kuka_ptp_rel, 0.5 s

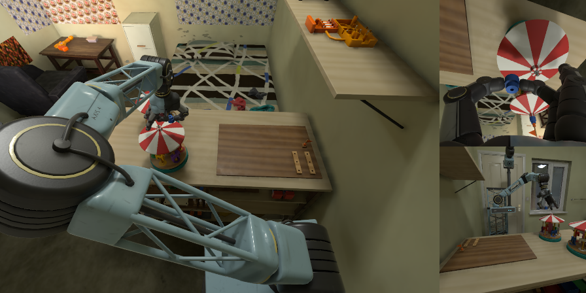R joints -84 53 -78 103 60 62 -106, 645 369 296, 19 5 -98, -7 100 4, 24, tips 0 -26 157, 30 99 175, 0 21 159, -30 108 170. Torso joints 533. Camera 15 198 897, 61 -5 -79, -8 -100 0

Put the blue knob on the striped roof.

PTP_REL {A1 -0.23, A2 2.97, A3 2.06, A4 -5.37, A5 0.82, A6 1.05, A7 4.80}
GRIP(9.2)
SET_torso({t1 -1.3})
